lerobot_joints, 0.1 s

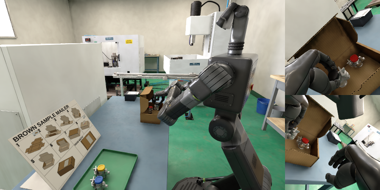R joints 30 65 -59 129 3 -56 73, 427 -235 942, 34 4 -94, 93 10 35, 21, tips 15 29 124, 21 64 125, 4 65 126, -13 66 121, -28 67 109. L joints 40 -1 -65 93 -16 -100 73, 477 -52 936, 25 7 -97, -93 -24 -26, 23, tips 16 -26 124, 23 -63 126, 6 -65 125, -10 -43 56, -22 -42 51. Torso joints 377. Base. Camera -150 851 1409, 61 -71 -34, -76 -65 -2
{"right_j1.pos": 29.8, "right_j2.pos": 65.3, "right_j3.pos": -59.1, "right_j4.pos": 129.3, "right_j5.pos": 2.6, "right_j6.pos": -56.0, "right_j7.pos": 72.8, "right_grip.pos": 22, "right_thumb_x.pos": 14.9, "right_thumb_y.pos": 29.1, "right_thumb_z.pos": 124.0, "right_index_x.pos": 21.0, "right_index_y.pos": 64.4, "right_index_z.pos": 125.2, "right_middle_x.pos": 3.8, "right_middle_y.pos": 65.4, "right_middle_z.pos": 125.7, "right_ring_x.pos": -12.5, "right_ring_y.pos": 65.8, "right_ring_z.pos": 121.4, "right_little_x.pos": -27.5, "right_little_y.pos": 67.3, "right_little_z.pos": 109.4, "left_j1.pos": 40.1, "left_j2.pos": -0.8, "left_j3.pos": -64.6, "left_j4.pos": 93.4, "left_j5.pos": -15.6, "left_j6.pos": -99.7, "left_j7.pos": 73.0, "left_grip.pos": 24, "left_thumb_x.pos": 15.8, "left_thumb_y.pos": -25.9, "left_thumb_z.pos": 124.1, "left_index_x.pos": 23.2, "left_index_y.pos": -63.2, "left_index_z.pos": 125.6, "left_middle_x.pos": 5.5, "left_middle_y.pos": -65.3, "left_middle_z.pos": 125.2, "left_ring_x.pos": -10.5, "left_ring_y.pos": -42.9, "left_ring_z.pos": 55.5, "left_little_x.pos": -22.1, "left_little_y.pos": -42.2, "left_little_z.pos": 51.0, "t1.pos": 376.7, "forward.pos": 0.0, "left.pos": 0.0, "turn_left.pos": 0.0}

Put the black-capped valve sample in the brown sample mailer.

{"right_j1.pos": 29.8, "right_j2.pos": 65.3, "right_j3.pos": -59.1, "right_j4.pos": 129.3, "right_j5.pos": 2.6, "right_j6.pos": -56.0, "right_j7.pos": 72.8, "right_grip.pos": 22, "right_thumb_x.pos": 15.0, "right_thumb_y.pos": 29.0, "right_thumb_z.pos": 124.0, "right_index_x.pos": 21.7, "right_index_y.pos": 64.5, "right_index_z.pos": 125.3, "right_middle_x.pos": 3.8, "right_middle_y.pos": 64.9, "right_middle_z.pos": 124.9, "right_ring_x.pos": -12.5, "right_ring_y.pos": 65.8, "right_ring_z.pos": 121.3, "right_little_x.pos": -27.9, "right_little_y.pos": 66.9, "right_little_z.pos": 109.4, "left_j1.pos": 39.4, "left_j2.pos": 1.4, "left_j3.pos": -63.5, "left_j4.pos": 87.0, "left_j5.pos": -15.1, "left_j6.pos": -91.0, "left_j7.pos": 74.3, "left_grip.pos": 9, "left_thumb_x.pos": 18.2, "left_thumb_y.pos": -55.7, "left_thumb_z.pos": 113.1, "left_index_x.pos": 21.4, "left_index_y.pos": -47.0, "left_index_z.pos": 119.9, "left_middle_x.pos": 5.7, "left_middle_y.pos": -51.6, "left_middle_z.pos": 119.1, "left_ring_x.pos": -10.7, "left_ring_y.pos": -43.1, "left_ring_z.pos": 55.2, "left_little_x.pos": -21.4, "left_little_y.pos": -41.4, "left_little_z.pos": 51.7, "t1.pos": 376.7, "forward.pos": 0.1, "left.pos": 0.0, "turn_left.pos": 0.0}
